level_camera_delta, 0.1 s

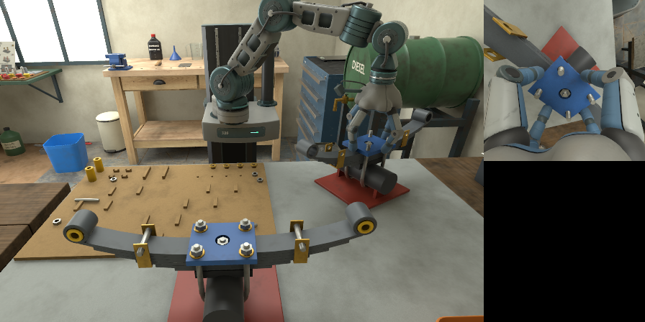R 343 334 743, 0 100 1, 88 -1 48, 102, tips 0 -60 157, 52 0 157, 0 60 158, -49 0 157. Base. Camera 487, -1 46 89, 100 2 0

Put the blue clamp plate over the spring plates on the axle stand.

R499499501500500500501t500498500i502500500m500502500r498500500 B500500500
